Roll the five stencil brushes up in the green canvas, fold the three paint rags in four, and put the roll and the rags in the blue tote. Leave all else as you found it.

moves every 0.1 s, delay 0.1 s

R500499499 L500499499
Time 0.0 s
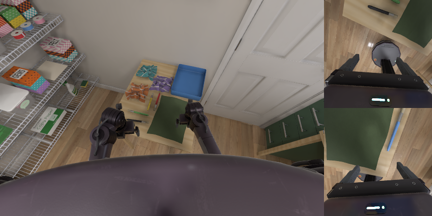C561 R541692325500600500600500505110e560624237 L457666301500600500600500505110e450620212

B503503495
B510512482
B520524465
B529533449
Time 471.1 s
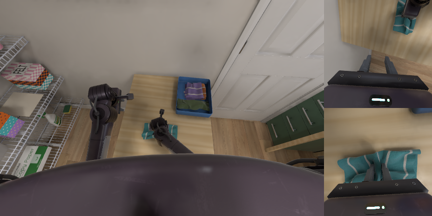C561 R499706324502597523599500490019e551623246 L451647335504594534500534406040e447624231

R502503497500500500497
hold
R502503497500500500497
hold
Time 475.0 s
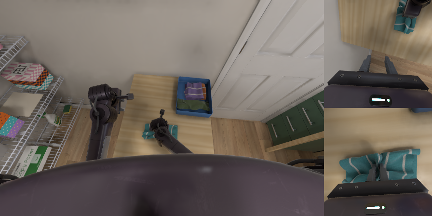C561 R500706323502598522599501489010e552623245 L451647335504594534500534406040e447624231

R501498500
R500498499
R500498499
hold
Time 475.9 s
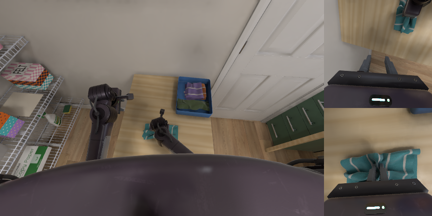C561 R500704323502598522599501489010e552623245 L451647335504594534500534406040e447624231

R500490499
R500487499
R501485499
R501484499
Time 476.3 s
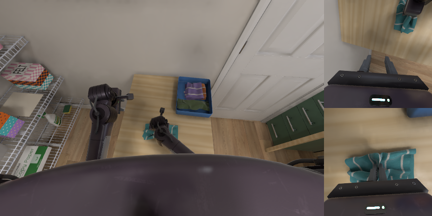C561 R500700323502598522599501489003e554623245 L451647335504594534500534406040e447624231

R500482499
R501481500
R501480500
R500480500
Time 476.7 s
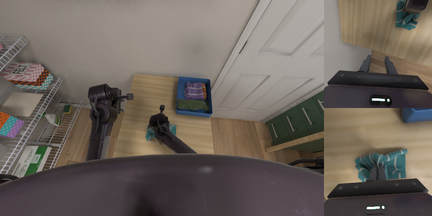C561 R500690323502598522599501489003e557623246 L451647335504594534500534406040e447624231

R500480500
R500480499
R501481500
R503480503
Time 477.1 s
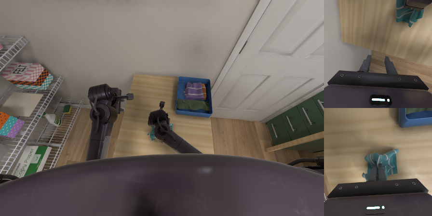C561 R500682323502597522599501489003e560623248 L451647335504594534500534406040e447624231

R503478506
R505476510500499499500
R507474513
R507475515500499500500
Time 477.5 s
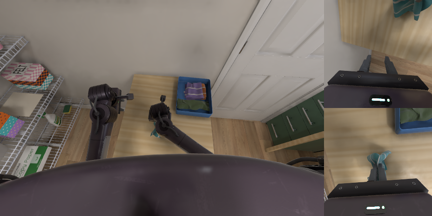C561 R502671328502597522600500490003e563622253 L450647335504594534500534406040e447624231

R507478514
R506483511
R504488507
R502494503
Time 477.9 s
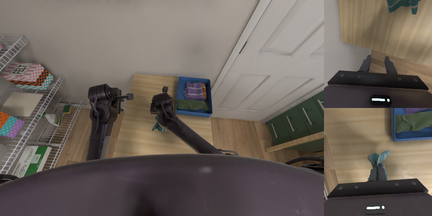C561 R504665333502598522600500491003e563622257 L450647335504594534500534406040e447624231

hold
R501499499
hold
hold
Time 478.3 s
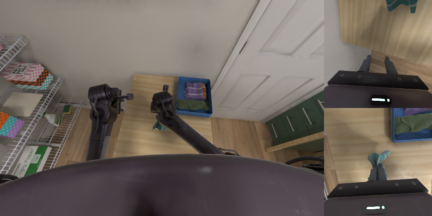C561 R504665333502598522600500491003e563622257 L450647335504594534500534406040e447624231

hold
hold
hold
hold
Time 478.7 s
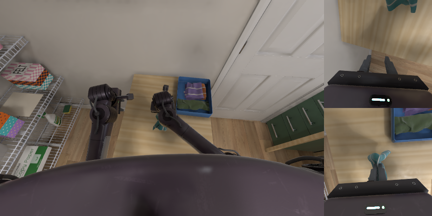C561 R504665333502598522600500491003e563622257 L450647335504594534500534406040e447624231

hold
hold
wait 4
R499504498
R498508497
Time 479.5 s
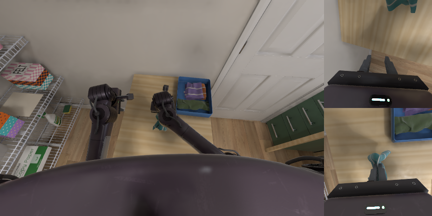C561 R504665333502598522600500491003e563622257 L450647335504594534500534406040e447624231

R497513496
R495517495
R495519495
R496518496
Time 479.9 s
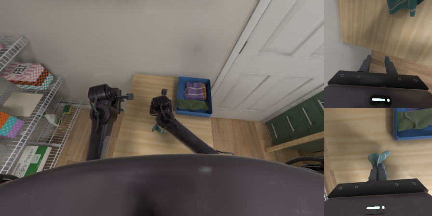C561 R502674331502598522600500491003e561622254 L451647335504594534500534406040e447624231

R498516497
R499514497
R499512498
R499512498
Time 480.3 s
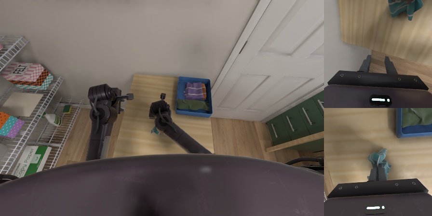C561 R501680331502598522600500491003e558623252 L450647335504594534500534406040e447624231

R499512498
R499511498
R500510499
R500510499
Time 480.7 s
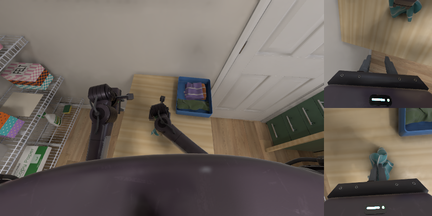C561 R500685330502598522600500491003e556623251 L451647335504594534500534406040e447624231

R500509499
R500506499
R500504499
R500502499
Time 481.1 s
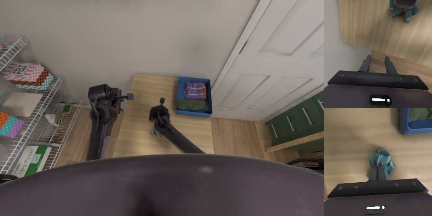C561 R500688330502598522600500491003e555623250 L451647335504594534500534406040e447624231

hold
hold
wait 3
Re505500503
Re509500505
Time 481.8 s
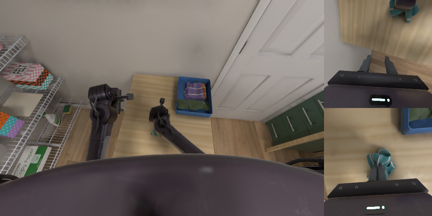C561 R500688330502598522600500491003e556623250 L451647335504594534500534406040e447624231

Re509499505
R501501500
R500502501e502499504
R499503504
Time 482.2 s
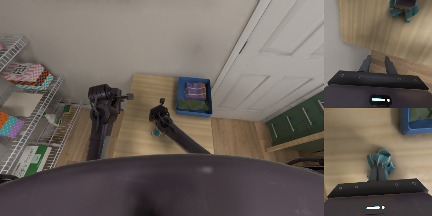C561 R500689331502598522600500491003e558623252 L450647335504594534500534406040e447624231

R499505508
R499507510
R498508510
R499508511
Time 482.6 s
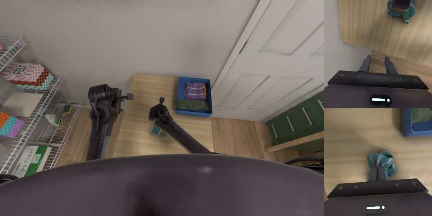C561 R499692335502598522600500491003e555622255 L451648335504594534500534406040e447624231

R499508511
R499508511
R499507511
R499507511
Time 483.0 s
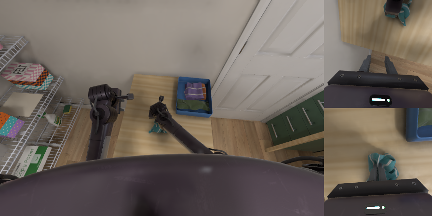C561 R499696340502598522600500491003e551621259 L451647335504594534500534406040e447624231

R500508512
R499508511
R500507510
R500505508
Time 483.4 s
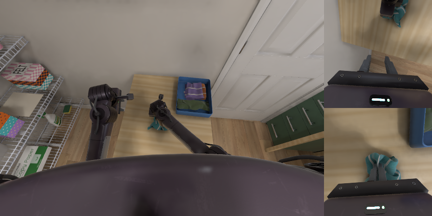C561 R498700345502598522600500491003e548619263 L451647335504594534500534406040e447624231

R500503506
R500502503
hold
hold
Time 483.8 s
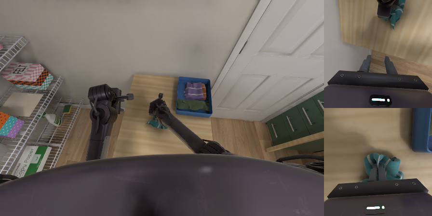C561 R498701347502598522600500491003e546618265 L451647335504594534500534406040e447624231

hold
R501499499
hold
R501499499500499500540
R501499499500499500540
R501499499501500500540
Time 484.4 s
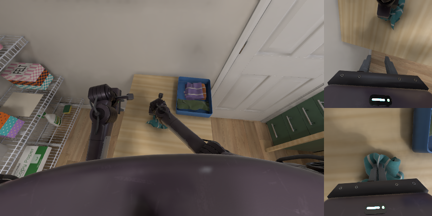C561 R498701347502598522600500492003e546618265 L451648335504594534500534406040e447624231

R501499499501500500540
R501499499500500500538
hold
R500499500
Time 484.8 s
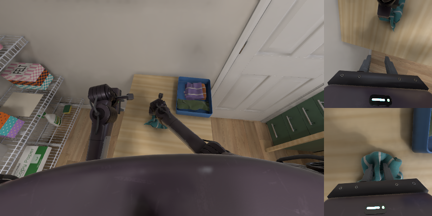C561 R498701347502597522600500491043e547618265 L451647335504594534500534406040e447624231

hold
hold
R501498499
R501497499
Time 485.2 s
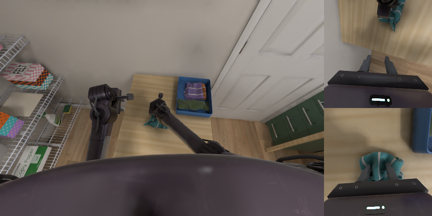C561 R498701348502597522600500491045e547618265 L451647335504594534500534406040e447624231

R501497499
R501496499
R501491499
R501485499500499500500
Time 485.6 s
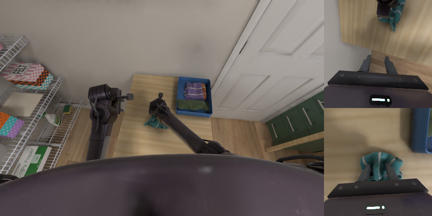C561 R498699348502597522600500491045e547618265 L451647335504594534500534406040e447624231

R502478499499498499500
R503473498499496499500
R503473498499496499500
R503478498499495499500
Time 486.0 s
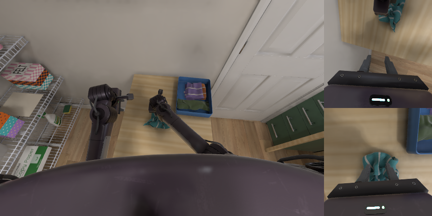C561 R499690347502598522600499496045e550619263 L451647335504594534500534406040e447624231

R503487499499494499500
R505495498499494499500
R507499496499492499500
R509499494498490498500
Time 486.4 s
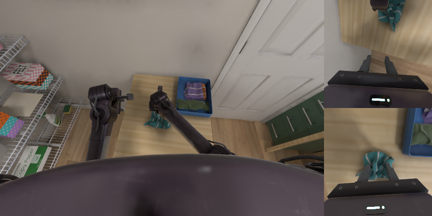C561 R501685346502598520600497507045e553620262 L451648335504594534500534406040e447624231

R511499492498488498500
R513499491498487498500
R515500490498485497500
R516500489498484497500
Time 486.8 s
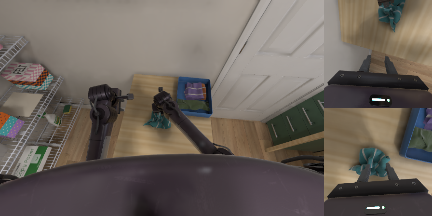C561 R505685344502598518597494524045e557621259 L451647335504594534500534406040e447624231

R516499489498483498500
R517500488498482497500
R518500487498482497500
R519500487498482498500
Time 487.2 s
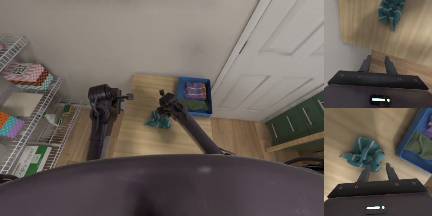C561 R513685338502599515585491552045e561622254 L450647335504594534500534406040e447624231

R519499487498482498500
R519499487498482497500
R518499487498482497500
R517500488498483498500
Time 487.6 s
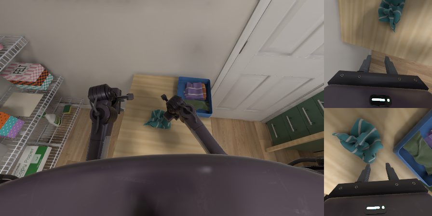C561 R520685334501599513569490571045e565623249 L450647335504594534500534406040e447624231

R516500488498484499500
R515500488498485499500
R513499490499486498500
R513499491499488498500
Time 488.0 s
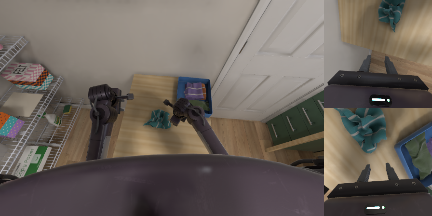C561 R527685329501599510550491586045e567623244 L450647335504594534500534406040e447624231

R511499492499490499500
R508500493499492500500
R505500496499494500500
R503500497500496500500
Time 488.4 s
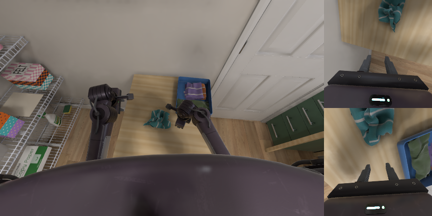C561 R531685326501600509537491593045e567623241 L450647335504594534500534406040e447624231

R502499498
R501499498
hold
hold
